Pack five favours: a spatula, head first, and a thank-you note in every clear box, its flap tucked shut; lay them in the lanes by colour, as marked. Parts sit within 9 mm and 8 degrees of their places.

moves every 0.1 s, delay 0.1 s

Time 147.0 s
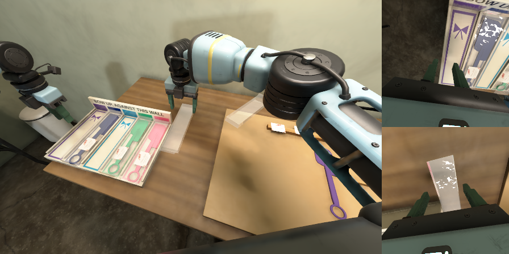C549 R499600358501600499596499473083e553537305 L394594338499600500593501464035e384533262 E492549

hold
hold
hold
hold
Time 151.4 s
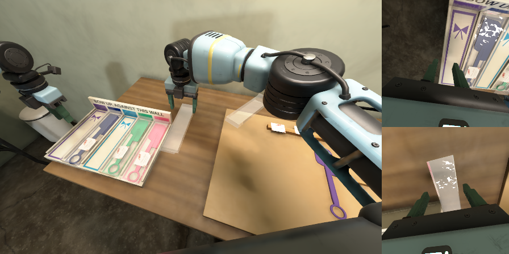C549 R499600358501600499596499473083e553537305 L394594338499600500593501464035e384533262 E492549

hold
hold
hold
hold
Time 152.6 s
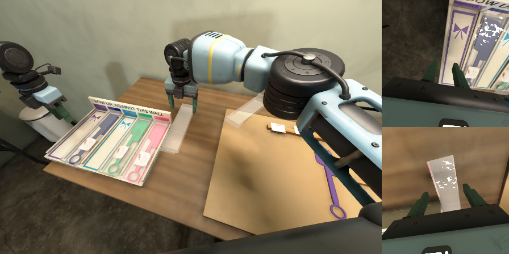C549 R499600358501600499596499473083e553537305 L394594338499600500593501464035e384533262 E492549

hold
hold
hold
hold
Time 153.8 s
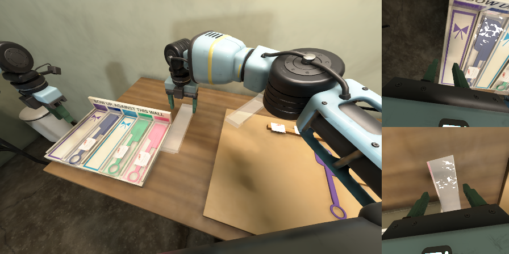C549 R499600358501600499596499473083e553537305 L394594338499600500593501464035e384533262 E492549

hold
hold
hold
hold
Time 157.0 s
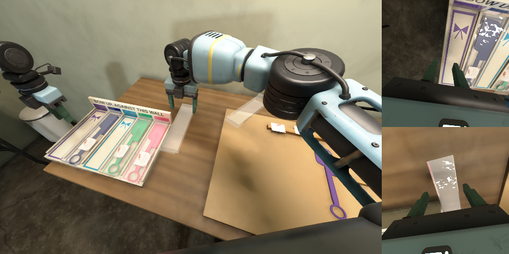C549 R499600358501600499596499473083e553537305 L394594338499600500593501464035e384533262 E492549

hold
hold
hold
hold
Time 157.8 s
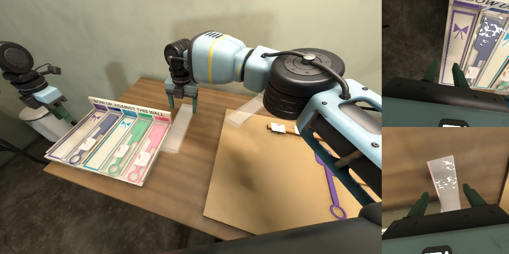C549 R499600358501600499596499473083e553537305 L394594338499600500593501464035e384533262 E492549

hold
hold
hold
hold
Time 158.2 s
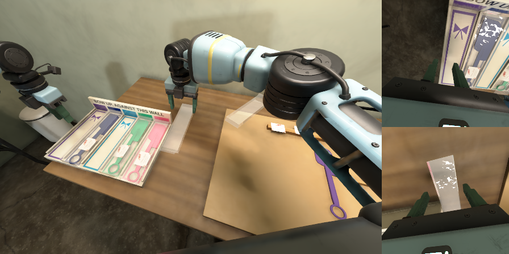C549 R499600358501600499596499473083e553537305 L394594338499600500593501464035e384533262 E492549

hold
hold
hold
hold
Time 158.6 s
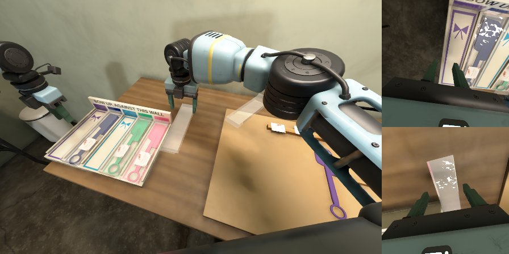C549 R499600358501600499596499473083e553537305 L394594338499600500593501464035e384533262 E492549

hold
hold
hold
hold
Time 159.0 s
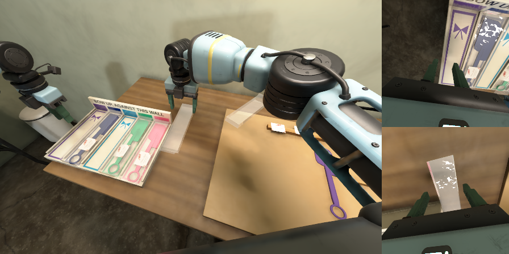C549 R499600358501600499596499473083e553537305 L394594338499600500593501464035e384533262 E492549

hold
hold
hold
hold
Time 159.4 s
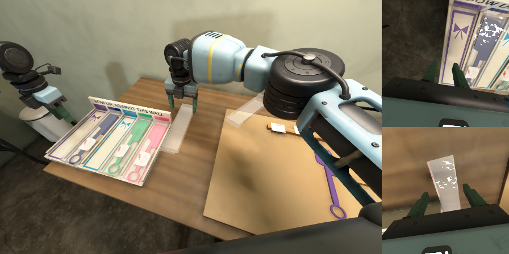C549 R499600358501600499596499473083e553537305 L394594338499600500593501464035e384533262 E492549

hold
hold
hold
hold
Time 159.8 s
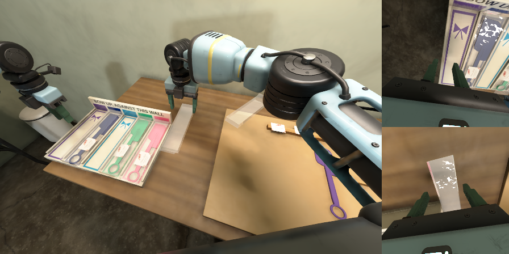C549 R499600358501600499596499473083e553537305 L394594338499600500593501464035e384533262 E492549

hold
hold
hold
hold
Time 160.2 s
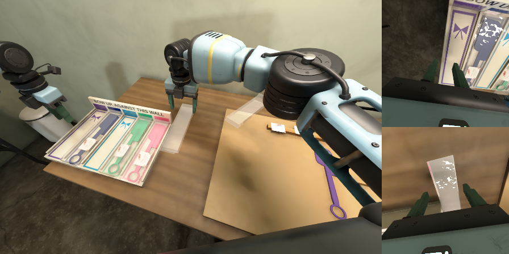C549 R499600358501600499596499473083e553537305 L394594338499600500593501464035e384533262 E492549

hold
R501511500500500500495
R502522501500500500491
R502526501
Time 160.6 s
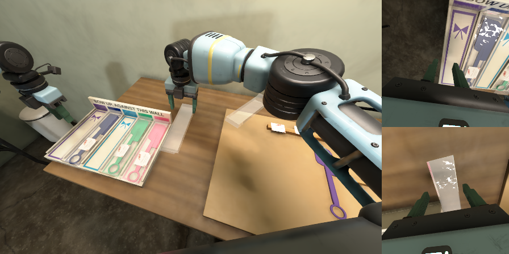C549 R499602358501600500596499473078e554538305 L394594338499600500593501464035e384533262 E492549

R501521501
R501514500
R501507500501500501486
hold
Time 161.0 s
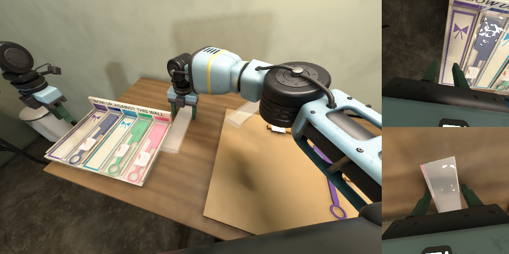C549 R500611358501600499596499474074e553543305 L394594338499600500593501464035e384533262 E492549

R500501500
hold
R500500500500500500497 L501499501500500500503
R505492498 L504491502
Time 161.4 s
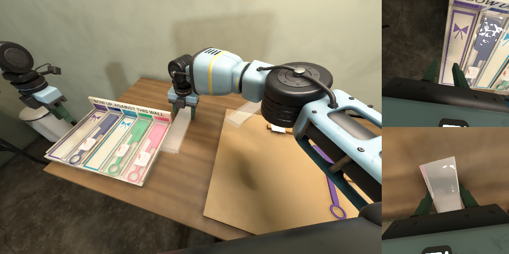C549 R500611358500600500596500473062e554543305 L394594338499600500593501464035e384533262 E492549

R510481495 L509482504500501500500
R514467492 L518476507500507500500
R517460488 L525477511500514500500
R525467481 L529484512500521500500
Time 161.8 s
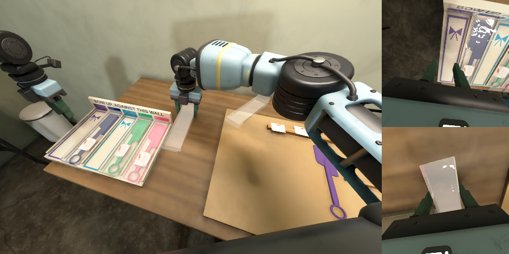C549 R504604356500600500596500473062e561538306 L398588340499600500592501460038e387531264 E492549

R533481473499501500500 L529492511500524500500
R538493468 L530497511500526500500e517497515
R539500467e551489491 L530500511500527500503e517497513
R540504466499501499500 L529501511500528500500
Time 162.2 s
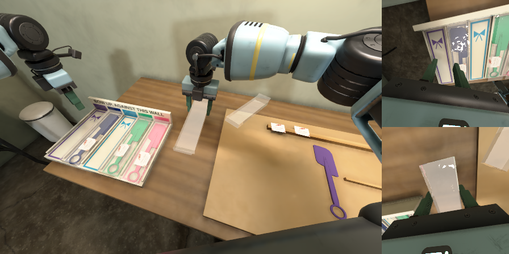C549 R518594344500600500596500473062e587528304 L413583346499600500570501428039e395529271 E492549

R540503466 L529501511500528500500
R540503466500501500500 L529501511500528500500
R541504466 L529501511500528500500
R540504466499501500500 L530501510500527500500
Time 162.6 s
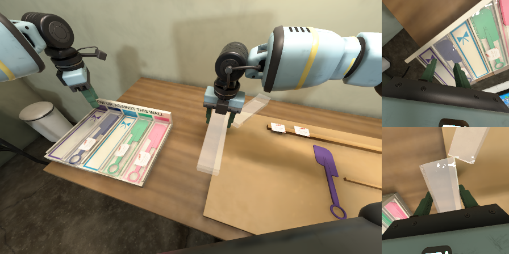C549 R533595331500600500596500471062e602527299 L424583350499600500539500408041e402530275 E492549

R539503467e541500476 L529501510500527500500e523500512
R539503468e538501474 L529501511500527500500e522500512
R536503470e536503473 L528500510501526500500e523501511
R529503475499501500500 L525501509500524500500e521502509
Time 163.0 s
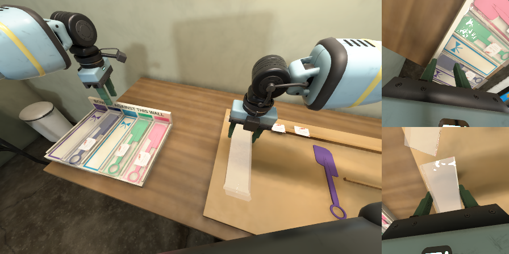C549 R550597317500600500596500471062e621528288 L436584354499600500499500400041e411530281 E492549

R520502482 L519500508500519499500e519501508
R510500492 L511501505500511499500
R503500497
hold
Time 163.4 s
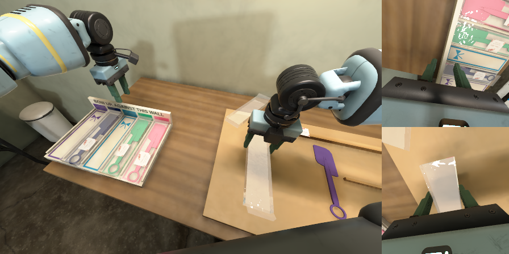C549 R559597309499600499595500470062e630529280 L445584357500600500472499404041e419531284 E492549

hold
hold
hold
hold
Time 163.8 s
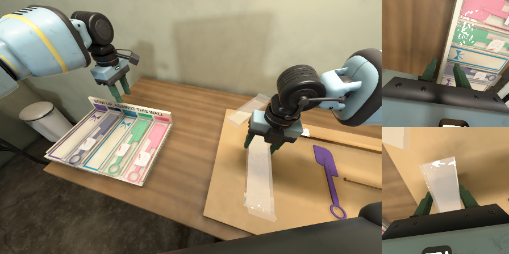C549 R559597308500600499595500470062e630529280 L445584357500600500472500404041e419531284 E492549

hold
hold
hold
hold
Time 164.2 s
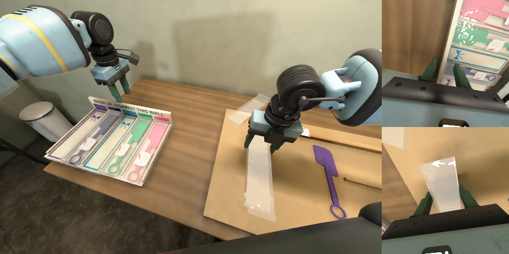C549 R559597308500600499595500470062e630529280 L445584357500600500472500404041e419531284 E492549

hold
hold
hold
hold
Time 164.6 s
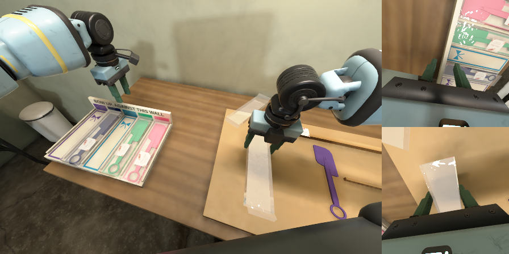C549 R559597308500600499595500470062e630529280 L445584357500600500472500404041e419531284 E492549

hold
hold
hold
hold
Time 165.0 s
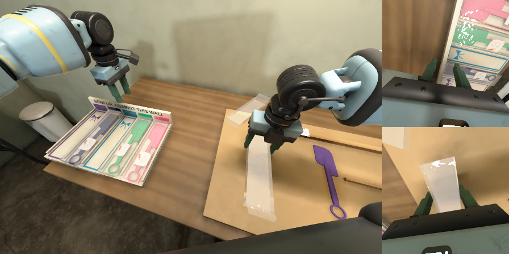C549 R559597308500600499595500470062e630529280 L445584357500600500472500404041e419531284 E492549

hold
hold
hold
hold
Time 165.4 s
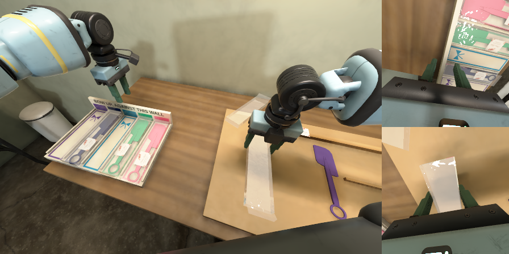C549 R559597308500600499595500470062e630529280 L445584357500600500472500404041e419531284 E492549

hold
hold
hold
hold
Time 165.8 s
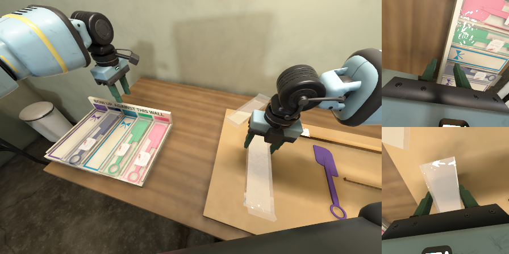C549 R559597308500600499595500470062e630529280 L445584357500600500472500404041e419531284 E492549

hold
hold
hold
hold
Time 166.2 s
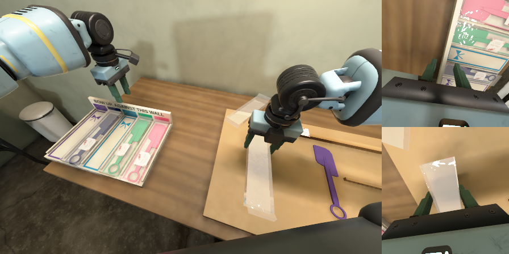C549 R559597308500600499595500470062e630529280 L445584357500600500472500404041e419531284 E492549

hold
hold
hold
hold
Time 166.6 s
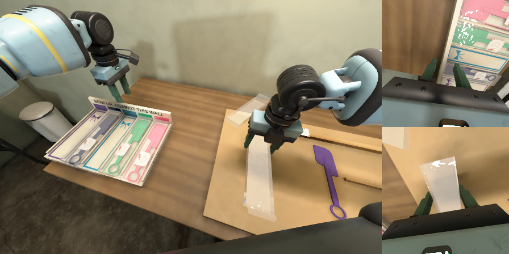C549 R559597308500600499595500470062e630529280 L445584357500600500472500404041e419531284 E492549

hold
hold
hold
hold
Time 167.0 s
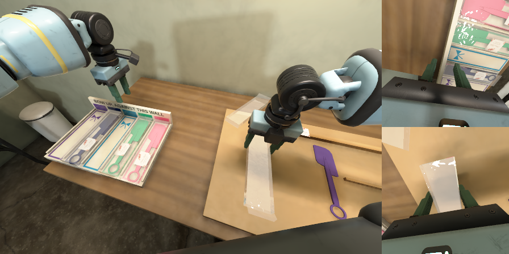C549 R559597308500600499595500470062e630529280 L445584357500600500472500404041e419531284 E492549

hold
hold
hold
hold
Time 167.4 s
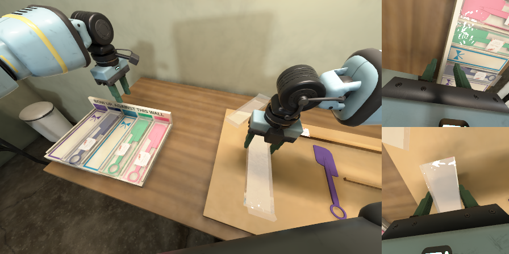C549 R559597308500600499595500470062e630529280 L445584357500600500472500404041e419531284 E492549

hold
hold
hold
hold
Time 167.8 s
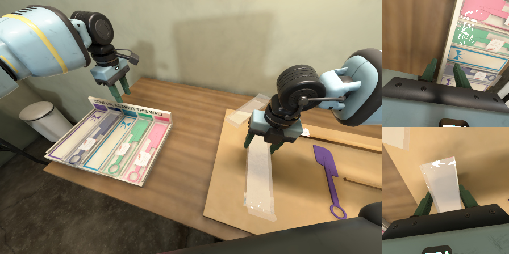C549 R559597308500600499595500470062e630529280 L445584357500600500472500404041e419531284 E492549

hold
hold
hold
hold
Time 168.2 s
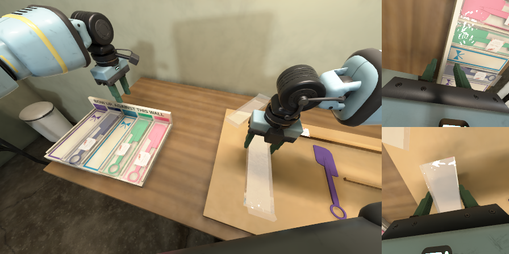C549 R559597308500600499595500470062e630529280 L445584357500600500472500404041e419531284 E492549

hold
hold
hold
hold
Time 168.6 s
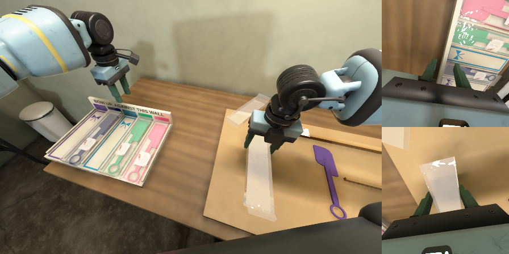C549 R559597308500600499595500470062e630529280 L445584357500600500472500404041e419531284 E492549

hold
hold
hold
hold
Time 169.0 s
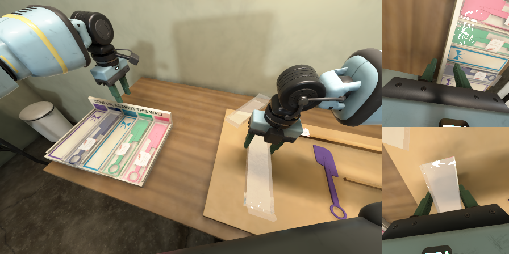C549 R559597308500600499595500470062e630529280 L445584357500600500472500404041e419531284 E492549

hold
hold
hold
hold
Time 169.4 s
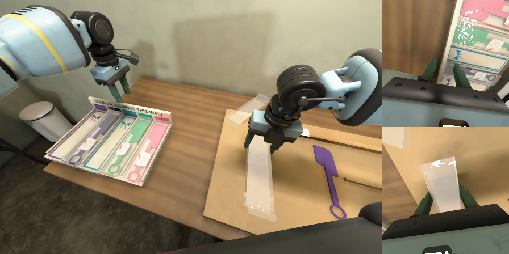C549 R559597308500600499595500470062e630529280 L445584357500600500472500404041e419531284 E492549

hold
hold
hold
hold
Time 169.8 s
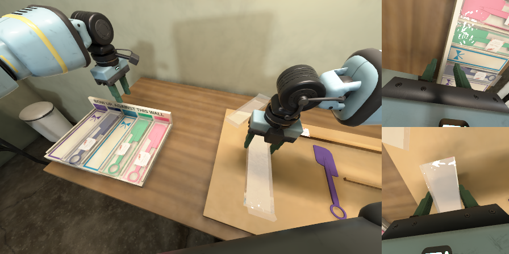C549 R559597308500600499595500470062e630529280 L445584357500600500472500404041e419531284 E492549

hold
hold
hold
hold
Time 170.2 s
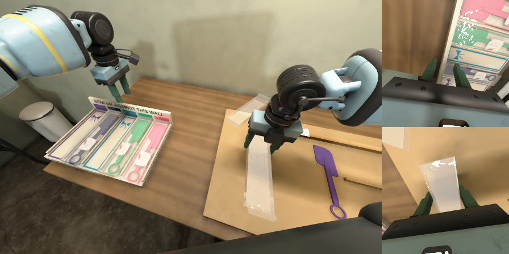C549 R559597308500600499595500470062e630529280 L445584357500600500472500404041e419531284 E492549

hold
hold
hold
hold
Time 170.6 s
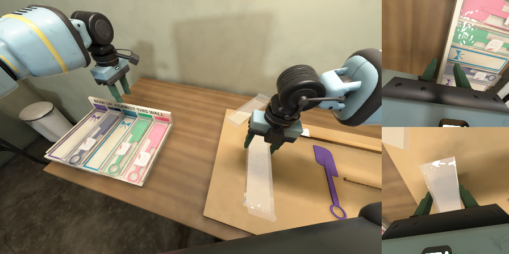C549 R559597308500600499595500470062e630529280 L445584357500600500472500404041e419531284 E492549

hold
hold
hold
hold
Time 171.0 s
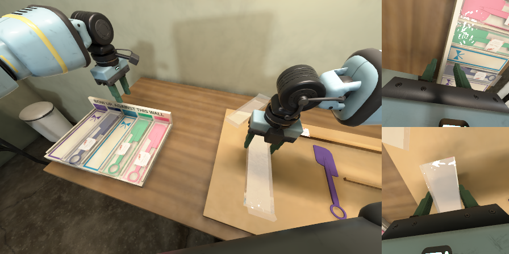C549 R559597308500600499595500470062e630529280 L445584357500600500472500404041e419531284 E492549

hold
hold
hold
hold
